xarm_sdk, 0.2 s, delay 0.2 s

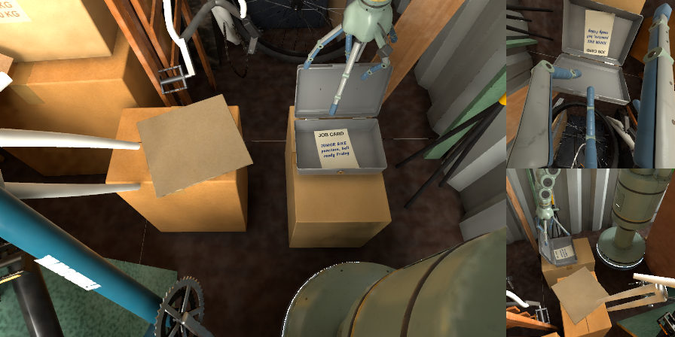R 620 54 579, 13 -2 -99, 65 75 7, 85, tips 0 -39 192, 137 -44 167, 61 83 191, 2 -3 185, -123 -40 178. Camera 56 262 1162, 45 4 -89, 1 -100 -4
arm.set_servo_cartesian([620.2, 54.0, 578.9, 175.9, 6.5, 138.7])
arm.set_gripper_position(395)
arm.move_thumb(0.0, -39.1, 191.6)
arm.move_index(136.9, -44.5, 167.0)
arm.move_middle(60.6, 83.5, 190.6)
arm.move_ring(2.0, -2.8, 185.5)
arm.move_little(-122.9, -39.9, 178.1)

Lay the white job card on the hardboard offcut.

arm.set_servo_cartesian([561.8, 44.6, 540.9, 179.1, 1.9, 154.6])
arm.set_gripper_position(390)
arm.move_thumb(0.0, -39.8, 191.3)
arm.move_index(138.9, -45.5, 164.7)
arm.move_middle(60.2, 82.4, 190.9)
arm.move_ring(1.5, -1.4, 186.0)
arm.move_little(-113.2, -36.6, 183.1)
